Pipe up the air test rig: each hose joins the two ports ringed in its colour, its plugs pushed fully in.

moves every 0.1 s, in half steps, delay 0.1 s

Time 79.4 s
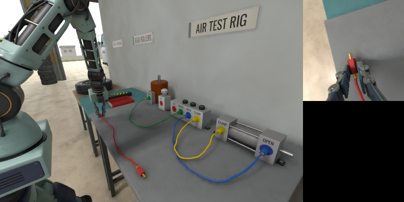C520 R414586449482594529585500552018e440455374

R567458520499536502500
R572480523499538502500
R573492520499538502500
R572498521501538502500e503504505
R572498521501538502500e502506508
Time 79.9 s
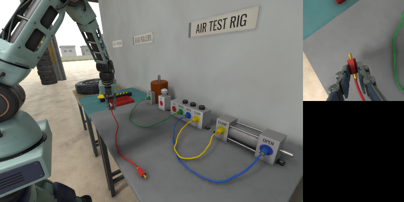C520 R433578454490594533598503521018e439451368

R572498521501540502500e497506513
R572498521501540502500
R571498519501538502500
R571498519501538502500
R573496520500538500500
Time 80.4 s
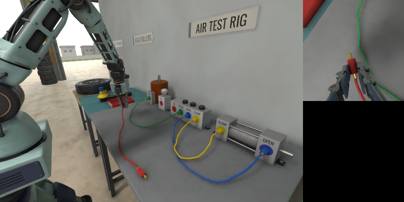C520 R452578460500594535599506484018e440453371

R572496523500538500500
R574498522501540502500
R573498520502540501500
R571498519502538501500
R571498519502538501500
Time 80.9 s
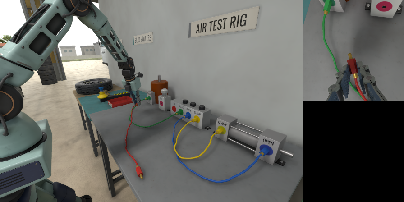C520 R472577466510594533586509450018e439457377

R573500520502540501500
R572506521502538501500
R567518520502536499500
R558528516502532499500
R540526512502522499500
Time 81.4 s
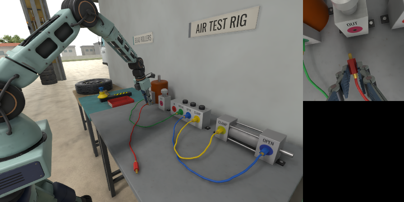C520 R490580471519594529564511424018e441464386

R524518506502514499500
R511510501
hold
hold
hold
R509500504
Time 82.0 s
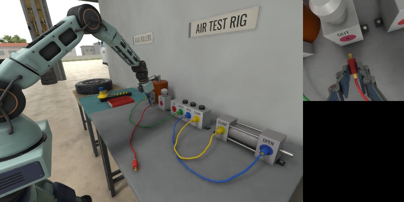C520 R495584472522593528556512418018e441469390

R519500508500502500500
R526500512499504502500
R529500515
R526500514
R520500511
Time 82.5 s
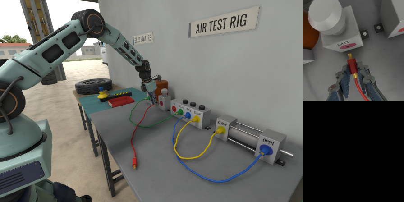C520 R500583475521594527555512417018e444473392

R515500511501500498500
R516500512
R518500514501500498500
R523498517503500497500
R527500518505500495500
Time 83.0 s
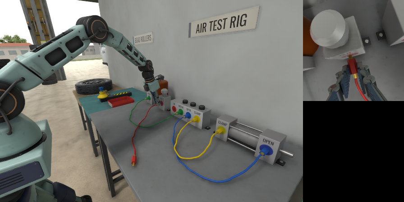C520 R504584478522594527555511417018e446477394

R528500520
R528498520
hold
hold
R510498506503500497500
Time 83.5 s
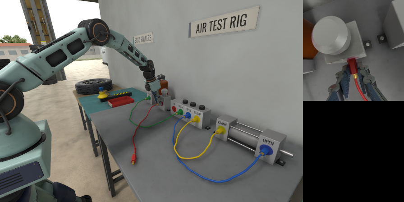C520 R506584479522594527555511417018e447480394

R499498498502500499500
R497498497501500502500
hold
hold
R497500497500502500518
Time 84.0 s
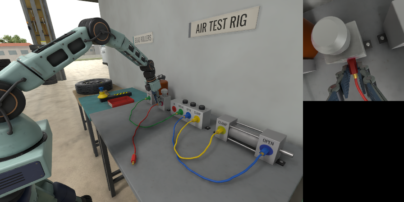C520 R506584479521594528555512417018e447479394

hold
hold
hold
R500498500
R497490497500502500500
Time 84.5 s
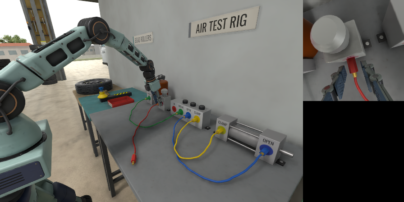C520 R505583478522594528555512417036e447478394

R492478492500508500500
R484464477500516500500
R480456464500524500500
R479464450500532500500
R480480439498536499500
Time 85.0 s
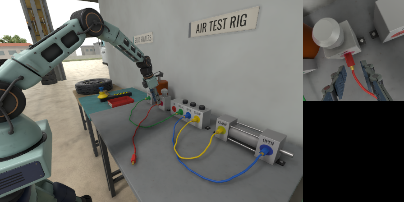C520 R502577474525594525545512411036e441470392

R482494432496536499500
R484500430496536501500
R483502428496538501500
R483502428498538501500
R482502430498536501500
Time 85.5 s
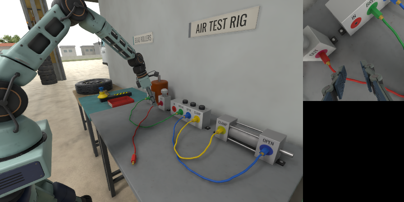C520 R498574455532594514512510401036e429460389

R484502430496538501500e471482493
R484502430496538501500e474484494
R484504430496536501500e474486496
R482504430496536501500e476488496
R484502430496538501500
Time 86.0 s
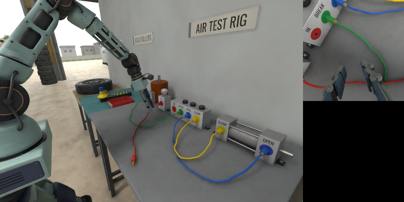C520 R493575436534594501478509403036e421455387

R483502428496538501500
R482502430496536501500
R482502430496536501500
R482502432499536502500
R483504428499538502500
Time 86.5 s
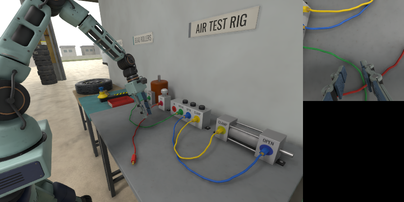C520 R489576417531594487446506416036e416452385

R483504428499538502500
R481504428497538503500
R482502430497538503500
R482502430498536501500
R482502430499536502500
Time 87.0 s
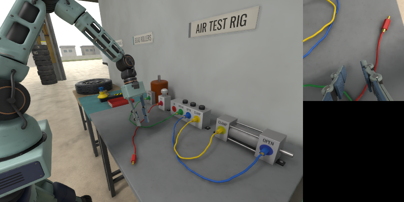C520 R484576398522595476420504440036e414449382

R482502430499536502500
R484502430499536502500
R482502430499538502500
R482502430499538502500
R483502436499534502500
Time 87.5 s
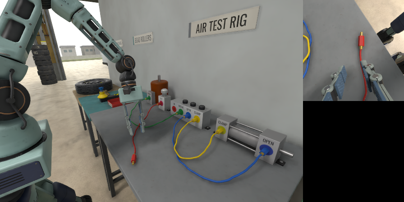C520 R479577378511595470404502471036e415447379

R486502446499528502500
R490502461499520502500
R494502477498512501500
hold
R499500498500502500500
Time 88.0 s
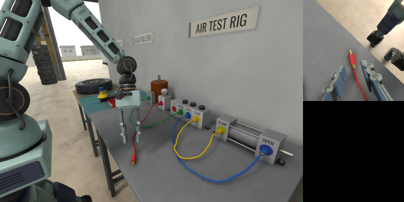C520 R476578366502595467400500494036e417446376

hold
hold
R501510498
R503522495
R506542490500502500500
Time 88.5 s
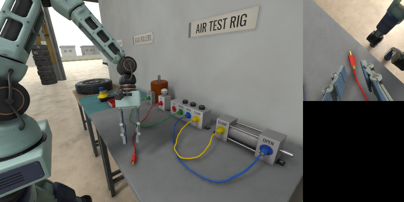C520 R476578365502595467400500495036e418447377

R505556486
R505554486500502500500
R503544489
R500532492
R498524494500500500500
